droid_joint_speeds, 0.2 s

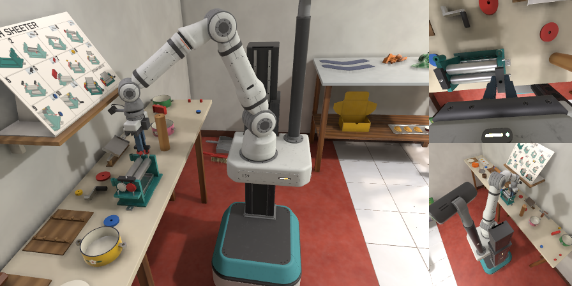R joints 63 16 108 0 57 25, 274 -424 148, 0 0 -100, -100 -3 0, 17. Torso joints 399. Base. Camera 1151 75 713, -84 -20 -51, -20 98 -6

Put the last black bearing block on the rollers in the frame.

[0.00, 0.02, 0.01, 0.00, -0.03, 0.00, 0.93, 0.000, 0.000, 0.000, 0.00]
